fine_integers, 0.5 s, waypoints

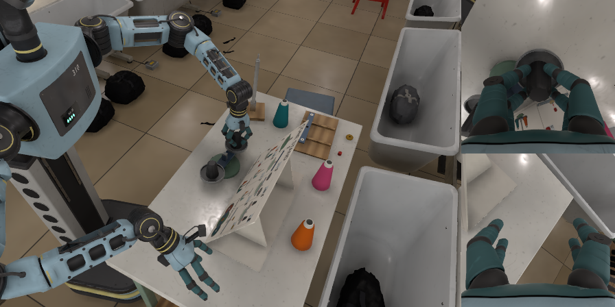R 542 -287 131, 64 -7 -77, 34 -87 36, 106, tips 18 -61 131, 19 61 131, -19 61 131, -19 -61 131. L 531 250 77, 0 0 -100, 85 53 0, 17, tips 22 15 130, 19 -18 131, -19 -14 130, -19 19 131. Base. Camera 637 -592 942, -10 66 -74, 98 18 3
54216,-28711,13050,26704,6671,9339,10577,1818,-6077,13100,1857,6119,13109,-1857,6131,13103,-1857,-6112,13138,53105,25034,7686,15146,27505,-41,1745,2166,1539,12996,1857,-1826,13124,-1857,-1393,12988,-1857,1931,13084,0,0,0

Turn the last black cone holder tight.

54203,-28655,13074,26690,6674,9335,10575,1814,-6080,13096,1857,6136,13116,-1857,6127,13108,-1857,-6116,13140,53088,25218,7748,15318,27416,-30,7401,1898,4415,13025,1857,-4607,13036,-1857,-4725,12997,-1857,4131,13081,4,-12,2
